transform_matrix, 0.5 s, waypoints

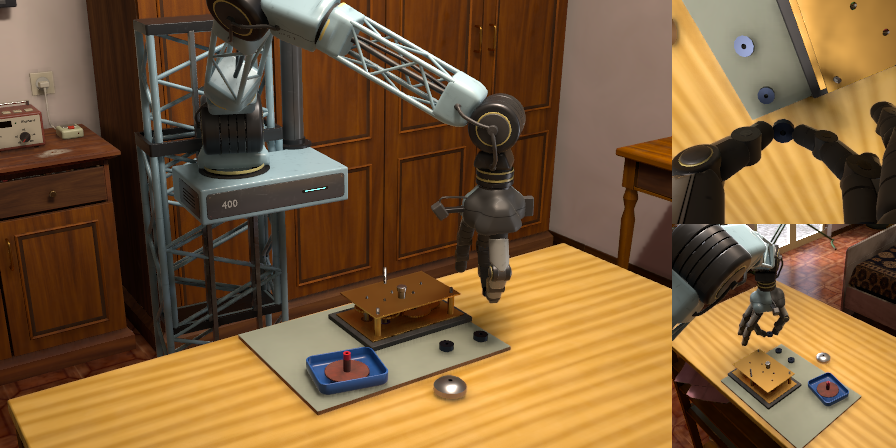R 766 187 101, 1 1 -100, -92 40 0, 18, tips 0 -23 176, 30 95 176, 0 19 177, -30 97 176. Camera 1799 -636 699, -83 43 -35, 46 89 -1
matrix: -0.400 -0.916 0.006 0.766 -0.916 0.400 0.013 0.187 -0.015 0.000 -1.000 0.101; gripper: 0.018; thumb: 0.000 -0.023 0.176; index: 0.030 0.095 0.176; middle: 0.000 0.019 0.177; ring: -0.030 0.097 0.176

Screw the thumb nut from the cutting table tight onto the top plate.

matrix: 0.333 -0.943 -0.002 0.697 -0.943 -0.333 0.017 0.160 -0.017 -0.003 -1.000 0.103; gripper: 0.004; thumb: 0.000 -0.015 0.173; index: 0.030 0.094 0.177; middle: 0.000 0.009 0.174
